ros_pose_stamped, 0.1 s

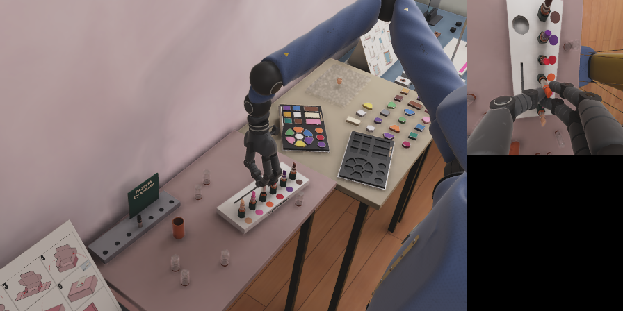R 622 -196 111, -19 7 -98, -96 20 20, 0, tips 0 -10 176, 15 15 179, -15 0 174. Camera 105 819 1211, 39 -64 -66, -83 -56 4
pose: {position: {x: 0.6222, y: -0.1958, z: 0.1107}, orientation: {x: 0.626, y: -0.773, z: -0.090, w: 0.051}}
gripper: {position: 0.0000}
thumb: {thumb_x: 0.0000, thumb_y: -0.0104, thumb_z: 0.1755}
index: {index_x: 0.0152, index_y: 0.0150, index_z: 0.1786}
middle: {middle_x: -0.0152, middle_y: -0.0001, middle_z: 0.1739}

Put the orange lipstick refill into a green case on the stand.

pose: {position: {x: 0.6217, y: -0.1957, z: 0.1059}, orientation: {x: 0.626, y: -0.773, z: -0.090, w: 0.051}}
thumb: {thumb_x: 0.0000, thumb_y: 0.0102, thumb_z: 0.1649}
index: {index_x: 0.0152, index_y: -0.0119, index_z: 0.1657}
middle: {middle_x: -0.0152, middle_y: -0.0083, middle_z: 0.1698}
